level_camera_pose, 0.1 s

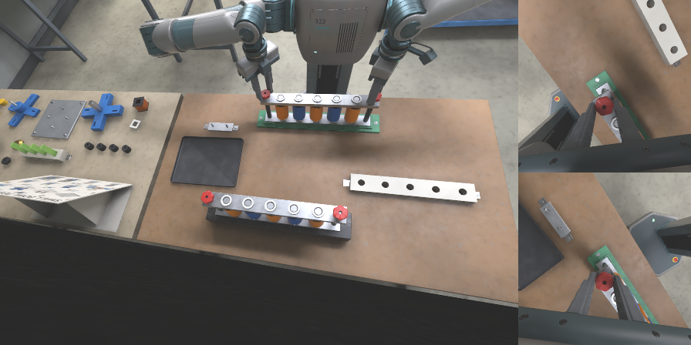R -91 679 593, 0 100 0, 79 0 62, 36. L 267 680 535, 0 100 0, -56 0 -83, 37. Base. Camera 844, -15 91 39, 99 16 0
R477670398500600500579500562036 L567670384500600500444500417037 B500500500

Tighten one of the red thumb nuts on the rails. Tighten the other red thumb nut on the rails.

R477670398500600500600500498026 L567670383499600500404499471027
